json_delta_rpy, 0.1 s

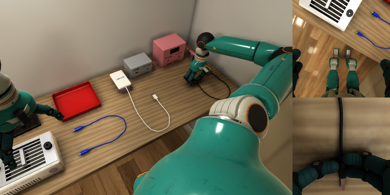R 257 -626 782, 0 0 -100, 47 88 0, 7, tips 0 -12 127, 12 11 128, -12 13 128. L 438 40 1060, 0 0 -100, 0 -100 0, 126, tips 0 75 145, 12 -74 147, -12 -74 147. Base. Camera 78 97 1503, 35 -54 -77, -84 -54 0

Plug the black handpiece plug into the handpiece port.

{"right": {"position": {"x": -0.5, "y": -0.4, "z": 1.9}, "grip": 0.00, "middle": {"middle_x": 0.0, "middle_y": -1.7, "middle_z": 0.4}}}
